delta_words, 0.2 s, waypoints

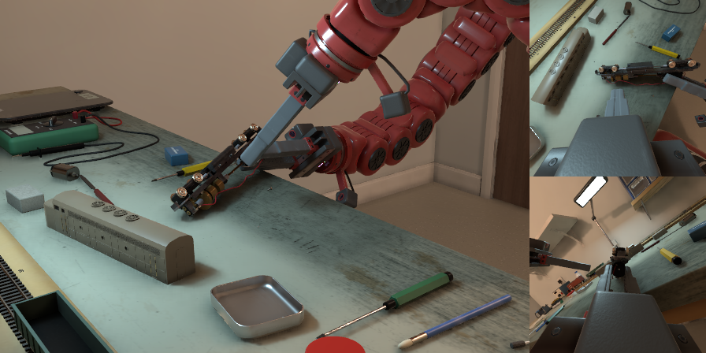R -21 258 837, -68 -17 -71, -61 67 43, 19. L -18 216 718, -60 77 22, 34 -1 94, 0. Camera 1140, -1 32 95, 100 3 0

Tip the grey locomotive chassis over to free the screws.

R up 1 away 1 tipleft 1 close 19 L right 0
